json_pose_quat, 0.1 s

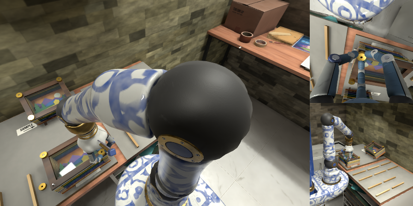R 298 118 115, -1 0 -100, 24 97 0, 19, tips 0 -17 146, 16 9 146, -16 9 146. Base. Camera 0 103 663, 50 -40 -77, -63 -78 0
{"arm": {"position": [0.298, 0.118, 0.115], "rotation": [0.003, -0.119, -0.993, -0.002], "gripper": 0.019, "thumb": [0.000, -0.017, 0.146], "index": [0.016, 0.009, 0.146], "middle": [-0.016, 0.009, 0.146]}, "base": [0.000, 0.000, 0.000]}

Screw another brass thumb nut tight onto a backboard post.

{"arm": {"position": [0.299, 0.118, 0.114], "rotation": [0.005, -0.347, -0.938, 0.001], "gripper": 0.005, "thumb": [0.000, -0.009, 0.142], "index": [0.006, 0.004, 0.141], "middle": [-0.007, 0.001, 0.141]}}
